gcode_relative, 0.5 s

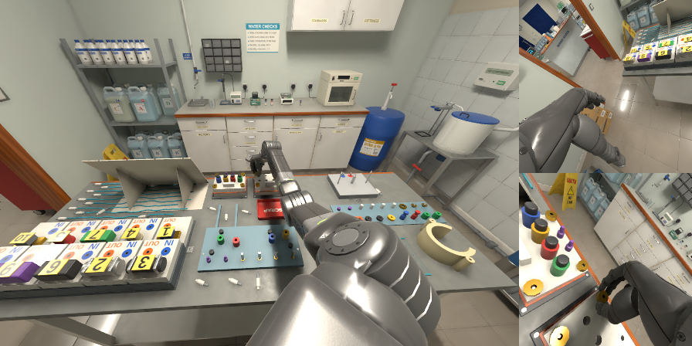R 548 -603 75, 0 0 -100, 95 -30 0, 18, tips 14 29 124, 23 63 125, 6 62 125, -10 40 66, -22 39 59. L 261 521 486, 0 0 -100, -100 0 0, 96, tips 15 12 123, 21 -106 124, 4 -106 125, -13 -107 122, -28 -104 102. Base. Head -48 38. Camera 48 -66 641, 53 -59 -61, -75 -67 0

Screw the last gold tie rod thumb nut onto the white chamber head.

T1 G91 G1 X-0.3 Y1.3 Z0.5 A0.0 B-0.4 C-55.5 S0.2
T1 M100 (thumb) 1.1 7.5 -2.5
T1 M100 (index) -0.6 -5.3 -1.9
T1 M100 (middle) -0.9 -5.3 -1.7
T1 M100 (ring) 0.0 0.1 -3.9
T1 M100 (little) 0.2 0.5 -3.7
T2 G91 G1 X0.1 Y1.3 Z-0.5
